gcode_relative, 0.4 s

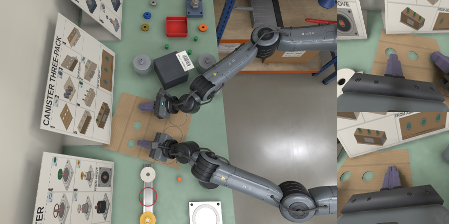R 830 -132 18, 87 -15 -46, -17 -99 0, 0. L 836 24 34, 78 -28 -56, -34 -94 0, 0. Base. Camera 765 211 954, -4 -32 -95, -100 5 3

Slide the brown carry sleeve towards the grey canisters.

T1 G91 G1 X2.5 Y-1.2 Z-0.4 A0.0 B0.0 C0.0 S5.0
